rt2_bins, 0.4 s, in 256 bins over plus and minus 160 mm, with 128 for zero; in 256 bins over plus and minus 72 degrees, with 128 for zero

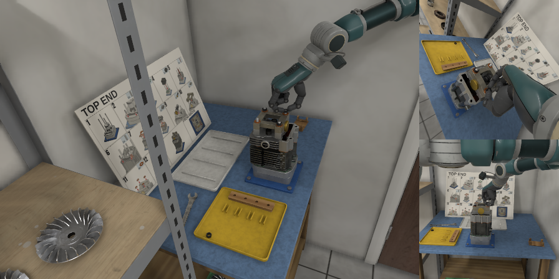R 473 -249 1007, 3 2 -100, 84 54 4, 2, tips 18 35 105, 18 59 108, 7 44 66, -10 42 59, -22 41 54. Base. Camera 307 493 1443, 41 -72 -57, -90 -43 -10

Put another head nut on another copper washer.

0 128 127 128 128 128 76 255 128 128 128 128 128 128 128 128 128 128 128 128 128 128 128 128 128 128
